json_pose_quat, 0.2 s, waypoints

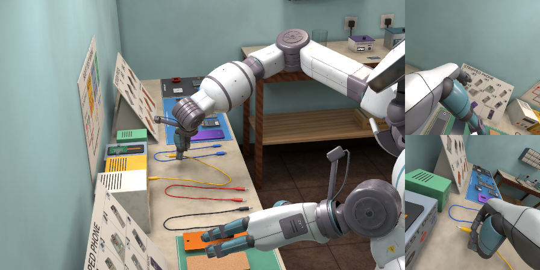R 818 -394 39, 16 1 -99, 4 -100 -1, 0, tips 24 47 133, 28 67 136, 9 54 89. L 530 411 322, 52 -63 -57, -77 -64 0, 119, tips 21 14 152, 30 -130 154, 6 -130 154. Base. Camera 466 1207 891, 15 -89 -42, -99 -15 -3
{"right": {"position": [0.818, -0.394, 0.039], "rotation": [0.005, -0.997, -0.018, -0.080], "gripper": 0.000, "thumb": [0.024, 0.047, 0.133], "index": [0.028, 0.067, 0.136], "middle": [0.009, 0.054, 0.089]}, "left": {"position": [0.530, 0.411, 0.322], "rotation": [0.198, 0.802, -0.377, 0.418], "gripper": 0.119, "thumb": [0.021, 0.014, 0.152], "index": [0.030, -0.130, 0.154], "middle": [0.006, -0.130, 0.154]}, "base": [0.000, 0.000, 0.000]}

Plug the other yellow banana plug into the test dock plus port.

{"right": {"position": [0.810, -0.375, 0.053], "rotation": [0.013, -0.994, -0.078, -0.076], "thumb": [0.024, 0.050, 0.131], "index": [0.029, 0.064, 0.134], "middle": [0.009, 0.054, 0.086]}}
